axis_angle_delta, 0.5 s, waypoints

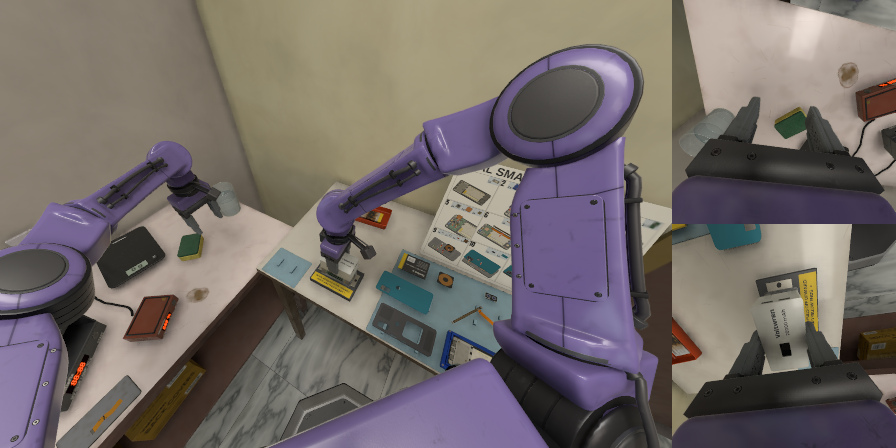R 451 -139 91, 5 -5 -100, -67 74 -7, 55. L 681 203 130, 1 0 -100, -68 74 0, 65. Base. Head -18 48. Camera 125 -23 627, 64 -21 -74, -31 -95 0

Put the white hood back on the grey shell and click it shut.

right position: 0.5 -0.4 -1.0; rotation: 0.72 0.70 0.02 7.1; gripper: 4.7
left position: 0.0 -0.1 0.0
